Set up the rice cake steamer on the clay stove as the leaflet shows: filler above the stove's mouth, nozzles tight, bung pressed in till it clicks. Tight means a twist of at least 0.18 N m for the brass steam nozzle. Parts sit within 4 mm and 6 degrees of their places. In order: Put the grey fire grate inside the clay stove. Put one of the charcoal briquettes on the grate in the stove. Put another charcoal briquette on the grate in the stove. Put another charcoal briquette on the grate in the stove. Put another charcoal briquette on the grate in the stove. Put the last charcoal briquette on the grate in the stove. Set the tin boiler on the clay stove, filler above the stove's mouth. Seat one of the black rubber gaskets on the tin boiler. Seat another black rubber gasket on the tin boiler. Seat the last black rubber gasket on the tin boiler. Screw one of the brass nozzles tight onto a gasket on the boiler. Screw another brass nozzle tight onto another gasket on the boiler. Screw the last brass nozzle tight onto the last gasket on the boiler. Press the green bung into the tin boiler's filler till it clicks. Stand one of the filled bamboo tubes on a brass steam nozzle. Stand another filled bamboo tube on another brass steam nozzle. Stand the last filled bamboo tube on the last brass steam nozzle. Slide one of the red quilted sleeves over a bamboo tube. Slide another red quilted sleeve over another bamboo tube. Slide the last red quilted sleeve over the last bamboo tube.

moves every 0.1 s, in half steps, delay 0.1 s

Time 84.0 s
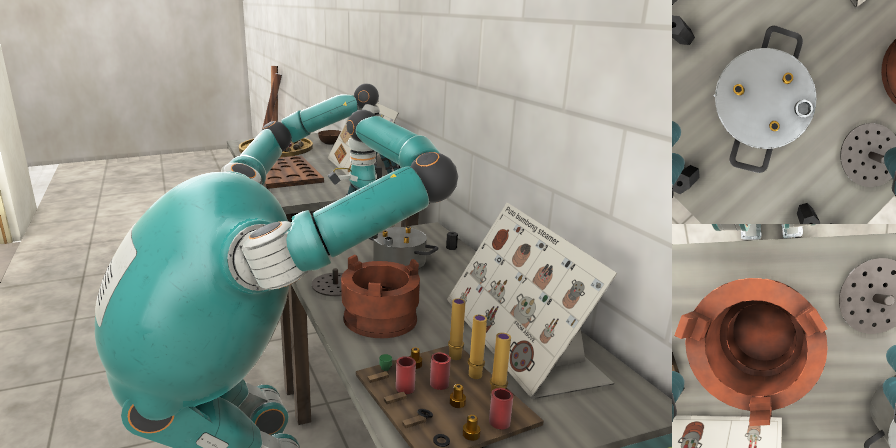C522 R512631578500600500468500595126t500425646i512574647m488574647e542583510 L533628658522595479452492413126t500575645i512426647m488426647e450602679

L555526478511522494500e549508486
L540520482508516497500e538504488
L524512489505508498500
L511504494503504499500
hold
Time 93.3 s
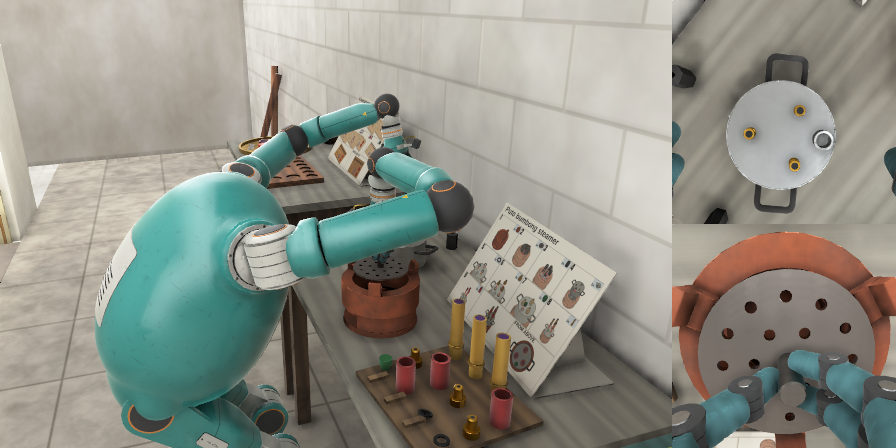C522 R523651570499600503468497595003t500490645i512511646m488510646e548594497 L544634653522596483439500421126t500575645i512426647m488426647e463604676

R499514502
R500522500
R500528500
R498534499
R498534499
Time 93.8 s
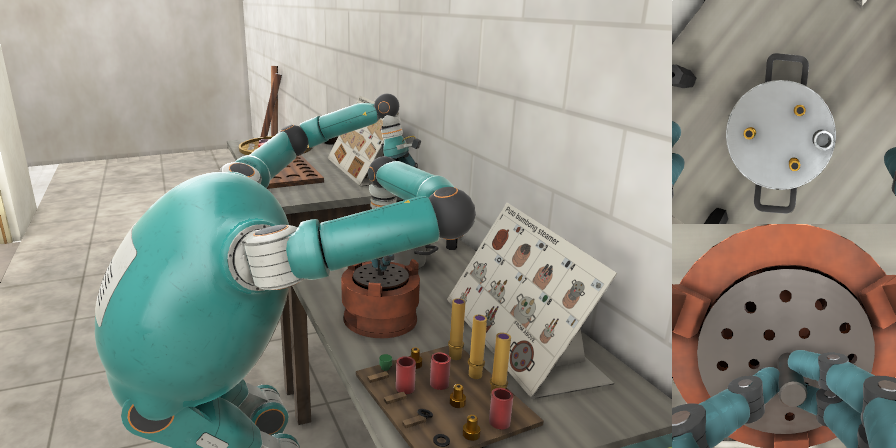C522 R523657570499600504468496595003t500490645i512511646m488510646e549597497 L544634653522596483439500421126t500575645i512426647m488426647e463604676

R498536499
R499536502
R500534500
R500530500e502514501
R500524500e501512503
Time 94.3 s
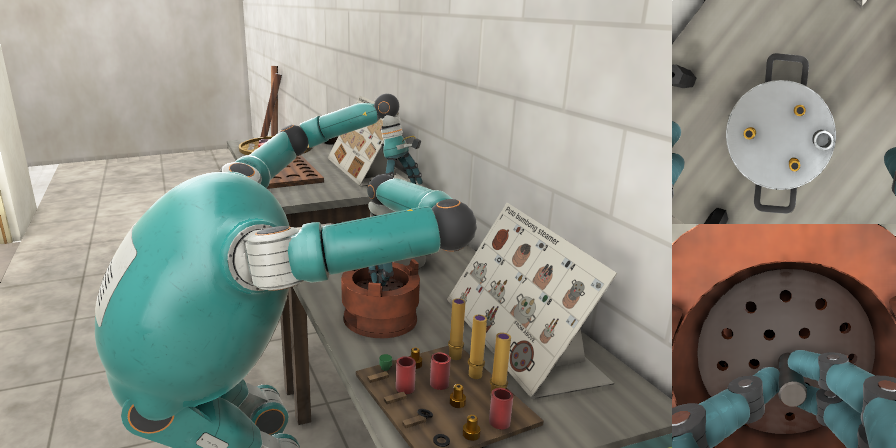C522 R523667570499600503468496595003t500490645i512511646m488510646e550603498 L544634653522596483439499421126t500575645i512426647m488426647e463604676

R500516500e502510501
R500506500e501502498 Le500496500
Re500496496
Le500496500
Re501498498
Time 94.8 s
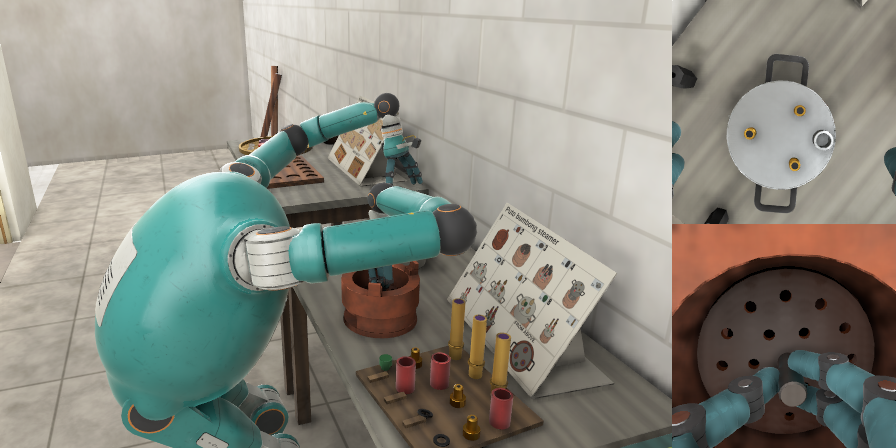C522 R523671570499600504468496595003t500490645i512511646m488509646e550605498 L544633653522596483439500421126t500575645i512426647m488426647e462603676

R498498499
Ri500480490m500483491 L500494500501500498500
hold
R500502500t500517492i500485493m500487494
Rt500506498i500495498m500495498
